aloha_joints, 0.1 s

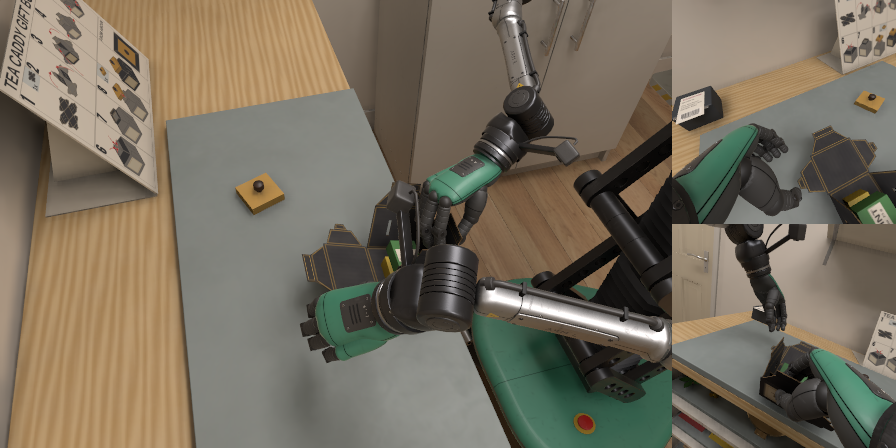R joints 45 42 -80 117 -5 -52 94, 446 11 81, 25 41 -88, 95 9 31, 0, tips 16 44 122, 21 56 125, 4 56 125, -12 53 122, -28 53 109. L joints 52 24 -41 71 56 -66 29, 611 98 116, -21 -41 -89, -98 11 18, 53, tips 15 -13 124, 21 -81 125, 4 -81 125, -12 -81 122, -28 -84 109. Torso joints 313. Base. Camera 712 455 742, -14 -62 -77, -97 25 -2
[0.900, 0.427, -0.709, 1.236, 0.975, -1.153, 0.499, 0.56, 0.015, -0.013, 0.124, 0.021, -0.081, 0.125, 0.004, -0.081, 0.125, -0.012, -0.081, 0.122, -0.028, -0.084, 0.109, 0.783, 0.738, -1.390, 2.047, -0.095, -0.900, 1.641, 0.00, 0.016, 0.044, 0.122, 0.021, 0.056, 0.125, 0.004, 0.056, 0.125, -0.012, 0.053, 0.122, -0.028, 0.053, 0.109, 0.313, 0.000, 0.000, 0.000]

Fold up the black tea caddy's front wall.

[0.945, 0.383, -0.718, 1.146, 0.990, -1.157, 0.442, 0.56, 0.015, -0.012, 0.124, 0.021, -0.081, 0.125, 0.004, -0.081, 0.125, -0.012, -0.082, 0.122, -0.028, -0.084, 0.109, 0.710, 0.736, -1.413, 2.052, -0.356, -0.902, 1.728, 0.00, 0.016, 0.055, 0.117, 0.020, 0.046, 0.121, 0.004, 0.054, 0.124, -0.012, 0.053, 0.122, -0.028, 0.054, 0.109, 0.313, 0.000, 0.000, 0.000]
